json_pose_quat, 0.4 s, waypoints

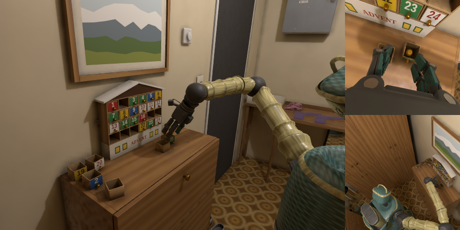R 660 -231 87, 49 -15 -86, -30 -95 0, 59. Camera 368 634 468, 30 -90 -32, -94 -33 3
{"arm": {"position": [0.660, -0.231, 0.087], "rotation": [0.040, 0.953, -0.148, 0.261], "gripper": 0.059}}

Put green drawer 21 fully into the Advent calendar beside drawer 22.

{"arm": {"position": [0.630, -0.250, 0.080], "rotation": [0.044, 0.954, -0.151, 0.256]}}
